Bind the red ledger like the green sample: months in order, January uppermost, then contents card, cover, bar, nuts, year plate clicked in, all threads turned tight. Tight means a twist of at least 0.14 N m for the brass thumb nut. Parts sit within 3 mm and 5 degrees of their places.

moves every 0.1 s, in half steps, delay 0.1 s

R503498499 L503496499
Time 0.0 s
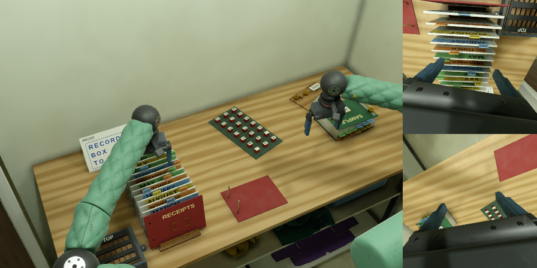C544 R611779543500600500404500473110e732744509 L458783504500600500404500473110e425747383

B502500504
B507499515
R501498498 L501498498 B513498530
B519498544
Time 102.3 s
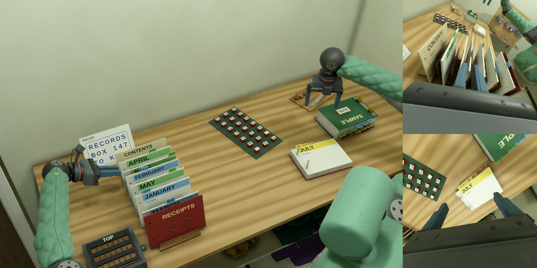C544 R619784583500600500600500491102e731768540 L424803511588534533542477412015e420752377

L482580492504500502500e498550525
L490552493504500502500e500536522
L496526494
hold
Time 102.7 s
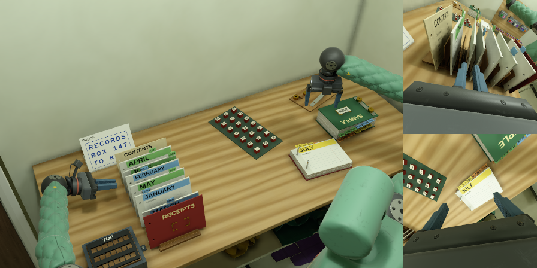C544 R619784583500600500600500491102e732768540 L422816510588533534542479412015e419758378

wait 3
L499498497
hold
L499498497
L501498498
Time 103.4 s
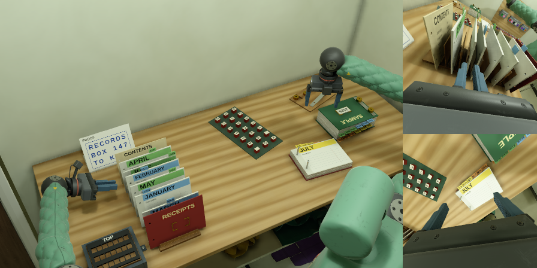C544 R619784583500600500600500491102e732768540 L422816510588534534542479412015e419758379

hold
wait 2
L518506503
L538512512
L549516517
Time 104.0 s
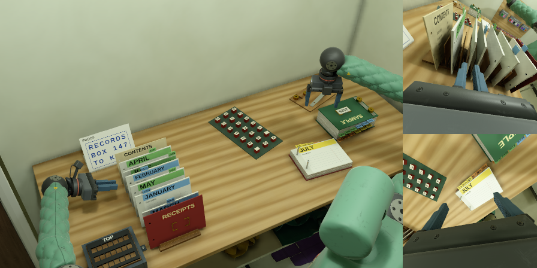C544 R619784583500600500600500491102e732768540 L424817511588534534542479412015e419759379

L548514516e504510521
L537512511e504508521
L523506508e504506521
L514504504
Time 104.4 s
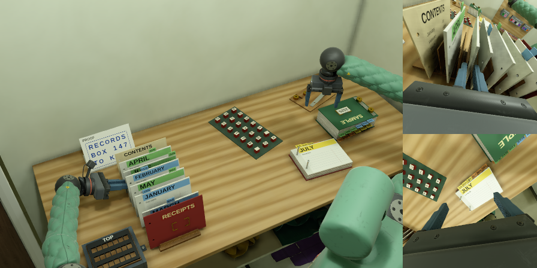C544 R619784583500600500600500491102e731768540 L433820514588534534542479412015e420759380

L508500501
hold
hold
L500498496500500500485
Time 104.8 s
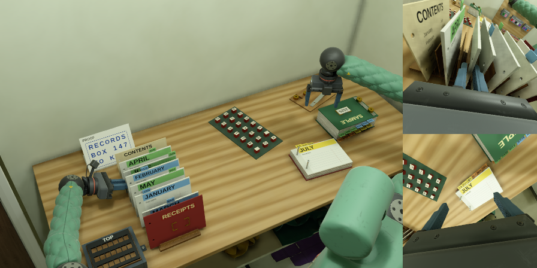C544 R619784583500600500600500491102e731768540 L434821515588534534542479412015e420759381

hold
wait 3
L501498498
hold
hold
